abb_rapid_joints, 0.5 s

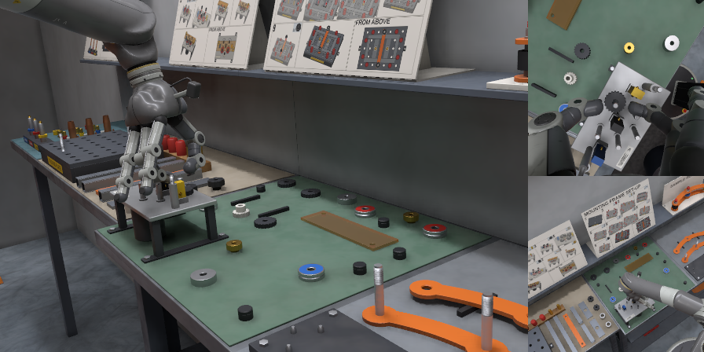R joints -33 15 -29 97 -33 83 158, 571 -3 114, 2 -28 -96, -99 -11 1, 38, tips 0 -32 158, 30 119 162, 0 29 160, -30 119 162. Torso joints 593. Base. Camera -133 -751 388, 76 60 -27, 60 -80 -9
MoveAbsJ [-32.8,15.3,-29.2,97.0,-33.1,83.0,157.6], vmax, fine, tool0;
g_MoveTo 37.9;
Set_thumb [0.0,-31.9,158.4];
Set_index [30.3,118.9,161.5];
Set_middle [0.0,29.3,160.2];
Set_ring [-30.3,119.3,161.9];
Set_torso [593.0];
Set_base [0.0,0.0,0.0];

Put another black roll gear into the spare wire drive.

MoveAbsJ [-32.3,11.1,-28.2,97.3,-35.9,82.5,145.9], vmax, fine, tool0;
g_MoveTo 37.3;
Set_thumb [0.0,-30.9,157.4];
Set_index [30.3,124.9,157.0];
Set_middle [0.0,29.4,159.9];
Set_ring [-30.3,126.0,156.2];
Set_base [0.0,0.1,0.0];
